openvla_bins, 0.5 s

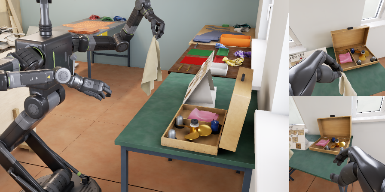R -188 -13 1454, 24 42 88, 96 4 -28, 30, tips 15 25 124, 23 70 126, 6 69 125, -10 40 66, -22 39 60. L 65 -333 1813, -13 98 -14, -97 -10 20, 0, tips 14 -42 125, 24 -50 126, 8 -50 126, -10 -43 56, -22 -42 51. Base. Camera 1556, 2 -93 -36

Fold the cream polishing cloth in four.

128 128 128 128 128 128 78 128 128 128 128 128 128 128 128 128 128 128 128 128 128 128 128 128 129 128 128 128 0 128 128 128 128 128 128 128 128 128 128 128 128 128 128 128 126 102 128
